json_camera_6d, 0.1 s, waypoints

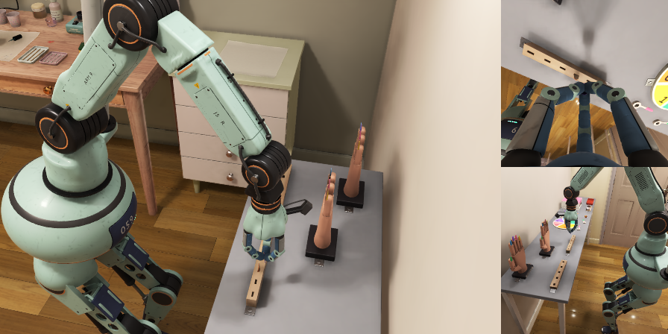R 32 191 1071, 1 77 64, -22 62 -75, 0, tips 0 -8 146, 6 3 146, -8 4 146. Base. Camera 938, 1 -77 -64
{"arm": {"position": [0.032, 0.191, 1.071], "rotation": [0.975, 0.135, -0.175, -0.221, 0.622, -0.752], "gripper": 0.000, "thumb": [0.000, -0.008, 0.146], "index": [0.006, 0.003, 0.146], "middle": [-0.008, 0.004, 0.146]}, "base": [0.000, 0.000, 0.000]}

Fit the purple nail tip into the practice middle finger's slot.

{"arm": {"position": [0.049, 0.162, 1.068], "rotation": [0.993, -0.085, 0.083, 0.118, 0.634, -0.765], "gripper": 0.000, "thumb": [0.000, 0.000, 0.143], "index": [-0.005, -0.003, 0.139], "middle": [0.002, -0.001, 0.141]}, "base": [0.000, 0.000, 0.000]}
